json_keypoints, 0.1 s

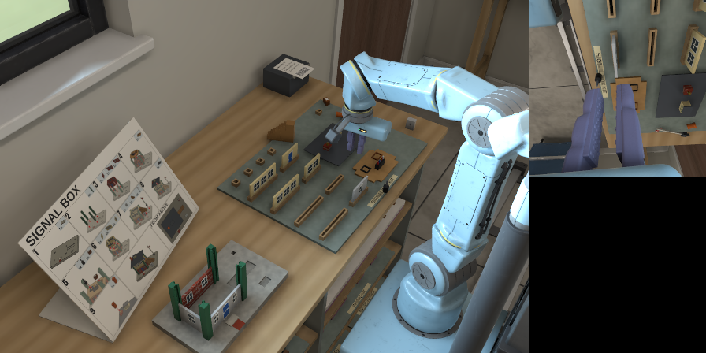R 348 -86 220, 0 0 -100, 99 12 0, 13. Base. Camera -74 863 1062, 43 -60 -68, -82 -58 0
{"arm": {"points": [348.5, -85.7, 340.1, 331.7, -87.5, 220.2, 364.5, -83.6, 220.1]}, "base": [0.0, 0.0, 0.000]}

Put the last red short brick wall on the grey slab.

{"arm": {"points": [343.6, -118.6, 301.1, 326.8, -118.8, 181.2, 359.8, -118.0, 181.1]}}
